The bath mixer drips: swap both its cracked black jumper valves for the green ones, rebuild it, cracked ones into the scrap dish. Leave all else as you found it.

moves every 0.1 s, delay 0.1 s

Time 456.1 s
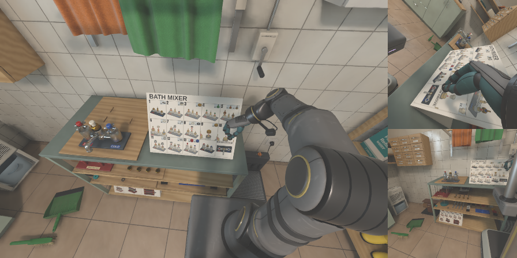C551 R536622338500600500402500518000t513534605i518544605m503547605e541550265

B506459499
B505465500
B504472500
B503479500
B502486500
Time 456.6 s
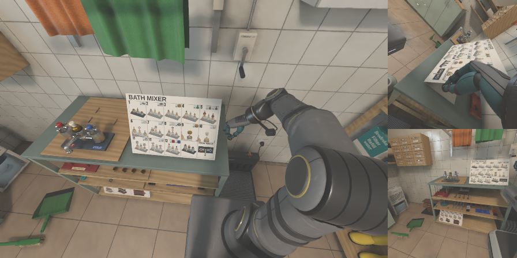C551 R536622338500600500402500518000t513534605i518544605m503547605e541550265

hold
hold
hold
R505500505500501501500
R512500511501502502500
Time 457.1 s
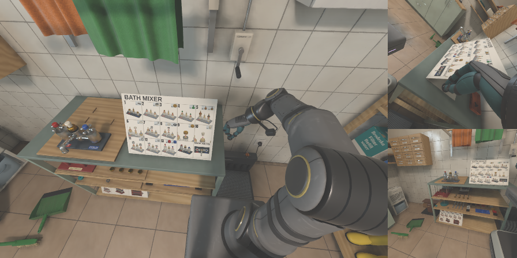C551 R536622338500600500402500518000t513534605i518544605m503547605e541550265

R520500521502503503500
R527500530503504504500
R533501541504506505500
R536502549505507506500
R535502555506507507500t500504498i500497499
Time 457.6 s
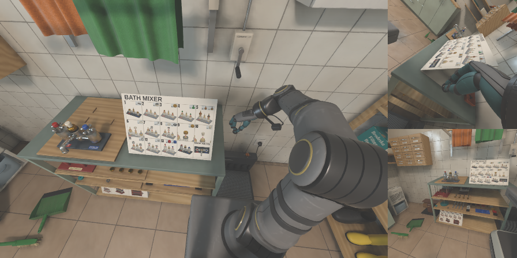C551 R545622348495600503403495523000t513534605i518544605m503547605e548552274

R532503559506507508500t500505498
R526504561505507508500i499496499
R520505563505508508500i499497499m501497499
R510506564505508507500
R500507565505508508500
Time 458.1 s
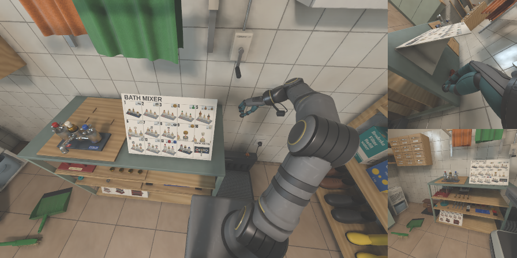C551 R558623374485598511407482533000t513535604i518543605m503548605e561565293

R486508563505507508500
R476510560505507508500
R464512553505508508500
R456513547505508509500
R449514540505508509500
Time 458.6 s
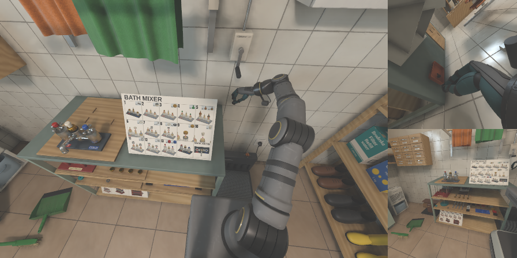C551 R552627401475595519414469541000t513534604i518543605m504548606e563585310

R445515534504507509500
R442516527504507509500
R440518522504507509500
R440521517504507509500
R441524513503507509500
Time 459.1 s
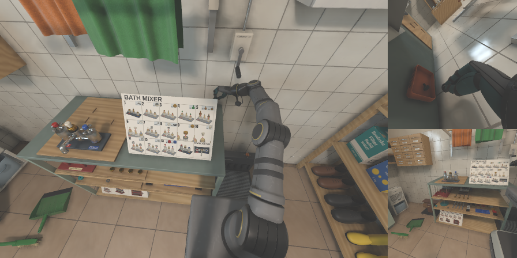C551 R528635416465589528424455548000t513534604i518543605m504548606e556593316

R450527509503506508500
R460528505502505507500
R476524502502503505500
R487519500501502504500t501504499i500498499m500497499
R496511500t501503499
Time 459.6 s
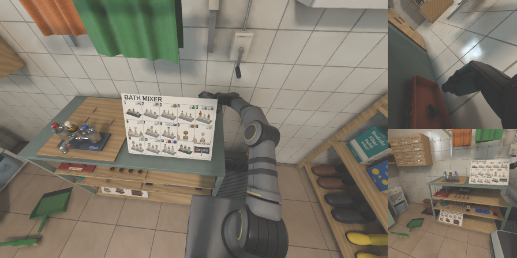C551 R507646421458584534434446552000t513534604i518543605m504548606e552597319

R499505500
hold
hold
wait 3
R501499499
hold
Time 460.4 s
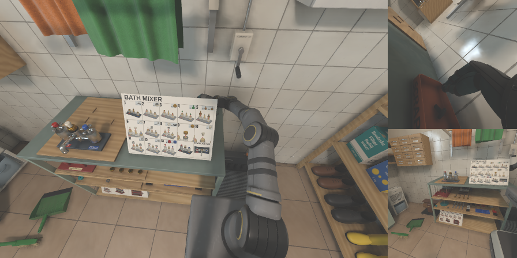C551 R506649421456583535436444552000t513534604i518543605m503548606e552599319

hold
R501499500
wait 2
R501503500
R501508500
R500512500
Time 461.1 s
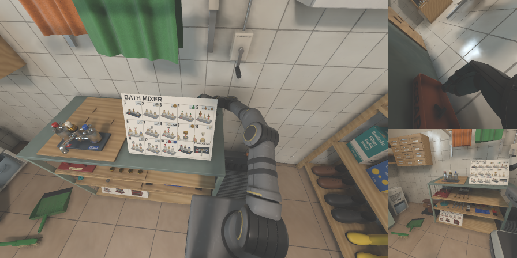C551 R506650421456583535436444552000t513534604i518543605m503548606e552599319

R500515500
R500515499
R501514499
R501510500
R501508500
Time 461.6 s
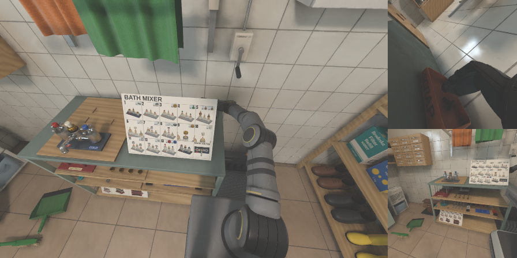C551 R506656420456583535436444552000t513534604i518543605m503548606e552603320

hold
hold
hold
R499499501t501503499m500498499
R498499502t500501500i500499500m500499500
R498499501t500499500i500501500m500501500
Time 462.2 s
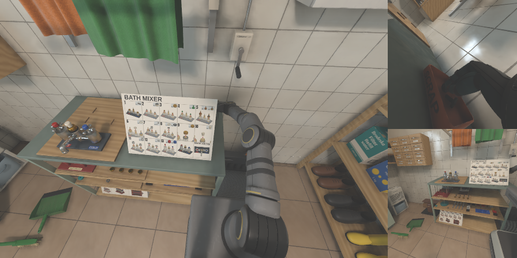C551 R506658421456583535436444552000t513534604i518543605m503548606e552605320

Rt500499500i500502500m500502500
R500499500t500498500m500502500
Rt500497500i500503500m500502500
Rt500494500i500508500m500505499
Rt500489500i500513500m500510499
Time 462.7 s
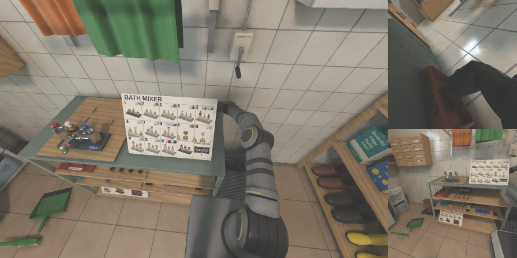C551 R506658421456583535436444552005t513531605i518546605m503551606e552605321

Rt500489500i500512501
hold
hold
R500494500
R500487499i500501500
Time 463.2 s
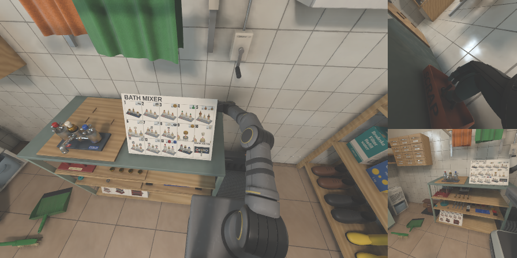C551 R506658421456583535436444552027t513520604i518559606m503560605e552605321

R501475499
R504466498
R514460493m500499500
R526458487e512463485
R539461485
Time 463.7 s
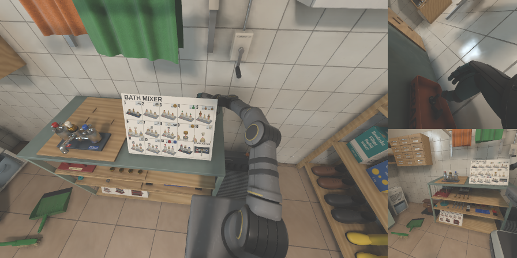C551 R508645420457583535436444552028t513519604i518559606m503560605e553597319

R547467485
R553474486
R555480486
R556484483
R553489478
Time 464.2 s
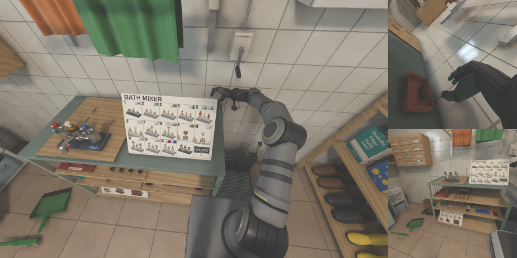C551 R530632413457583535436444552028t513519604i518559606m503559605e561585311

R542493468
R528498460
R512502458
R501505462
R495507472
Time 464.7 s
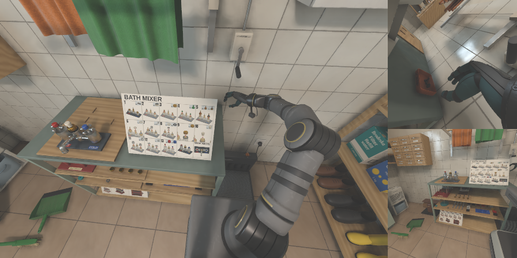C551 R544630398457583536436444552028t513519604i518559606m503559605e569576301

R495507482
R497504491
R499502496
hold
hold
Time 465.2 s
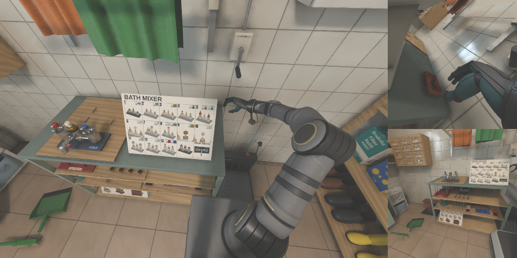C551 R543632391456583535436444552028t513519604i518559606m503559605e570572296

hold
hold
hold
hold
hold
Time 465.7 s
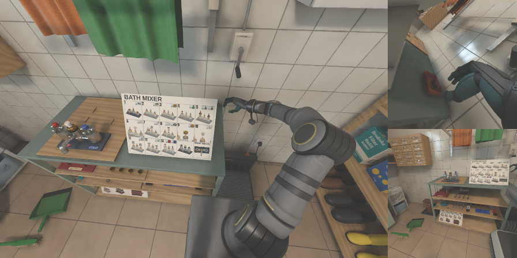C551 R543632391456583535436444552028t513519604i518559606m503559605e569572296

hold
hold
hold
hold
hold
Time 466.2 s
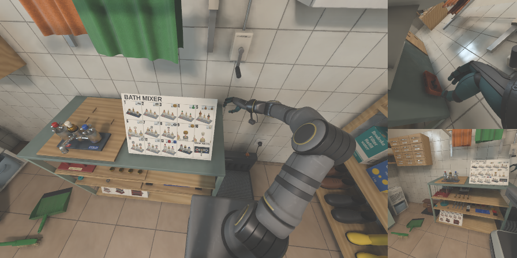C551 R543632391456583535436444552028t513519604i518559606m503559605e569572296

done
